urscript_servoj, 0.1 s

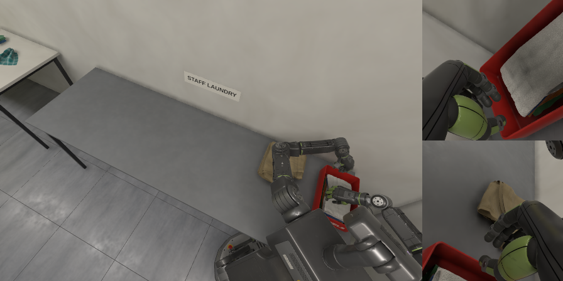R joints 92 5 -100 83 125 -52 -65, 388 147 187, 7 11 -99, -58 81 5, 19, tips 15 30 124, 21 64 126, 4 64 125, -13 64 121, -27 66 109. L joints 55 50 -43 90 75 -72 -26, 558 274 189, 9 11 -99, -64 77 3, 19, tips 15 -30 125, 21 -64 126, 4 -64 125, -13 -64 121, -28 -66 110. Torso joints 463. Base. Camera -389 146 1215, 28 48 -83, 91 -42 7
servoj([1.6037, 0.0938, -1.7510, 1.4416, 2.1824, -0.9038, -1.1277]) # right
rq_move(204) # right
set_thumb([0.015, 0.030, 0.124]) # right
set_index([0.021, 0.064, 0.126]) # right
set_middle([0.004, 0.064, 0.125]) # right
set_ring([-0.013, 0.064, 0.121]) # right
set_little([-0.027, 0.066, 0.109]) # right
servoj([0.9593, 0.8739, -0.7542, 1.5699, 1.3064, -1.2530, -0.4520]) # left
rq_move(204) # left
set_thumb([0.015, -0.030, 0.125]) # left
set_index([0.021, -0.064, 0.126]) # left
set_middle([0.004, -0.064, 0.125]) # left
set_ring([-0.013, -0.064, 0.121]) # left
set_little([-0.028, -0.066, 0.110]) # left
set_torso([0.463])
set_base([0.000, 0.000, 0.0000])

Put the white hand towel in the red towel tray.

servoj([1.6162, 0.1092, -1.7437, 1.4652, 2.1831, -0.9082, -1.1151]) # right
rq_move(110) # right
set_thumb([0.015, 0.006, 0.124]) # right
set_index([0.021, 0.088, 0.125]) # right
set_middle([0.004, 0.085, 0.125]) # right
set_ring([-0.013, 0.086, 0.121]) # right
set_little([-0.029, 0.088, 0.109]) # right
servoj([0.9665, 0.8806, -0.7509, 1.5939, 1.3076, -1.2675, -0.4312]) # left
rq_move(116) # left
set_thumb([0.015, -0.007, 0.125]) # left
set_index([0.021, -0.085, 0.126]) # left
set_middle([0.004, -0.084, 0.125]) # left
set_ring([-0.013, -0.086, 0.122]) # left
set_little([-0.028, -0.085, 0.109]) # left
set_base([0.000, 0.000, -0.0002])
